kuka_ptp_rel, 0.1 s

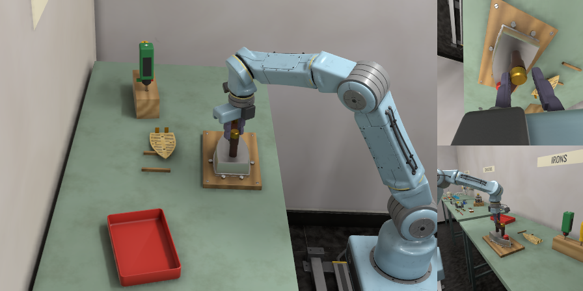R joints -4 24 -40 89 -10 87 174, 513 -199 140, -1 -1 -100, 83 55 -1, 33. Torso joints 374. Base. Camera 665 1386 1165, -5 -83 -56, -100 2 6

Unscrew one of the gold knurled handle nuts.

; hold
